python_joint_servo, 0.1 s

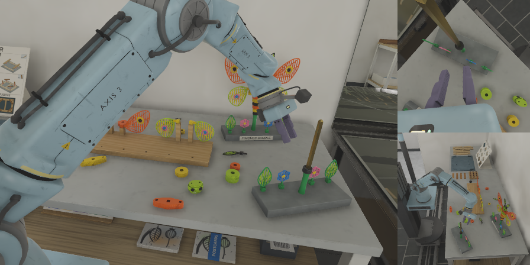R joints 45 44 14 77 -72 81 -93, 483 -456 167, -32 -48 -82, -84 54 1, 28. Torso joints 491. Base. Camera -126 -317 464, 88 13 -45, 16 -99 4
arm.servo_j([0.779, 0.767, 0.242, 1.340, -1.265, 1.421, -1.622])
arm.gripper.move(0.028)
torso.move(0.491)
base.move(0.000, 0.000, 0.000)

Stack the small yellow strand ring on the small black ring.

arm.servo_j([0.731, 0.741, 0.307, 1.411, -1.309, 1.379, -1.598])
arm.gripper.move(0.035)
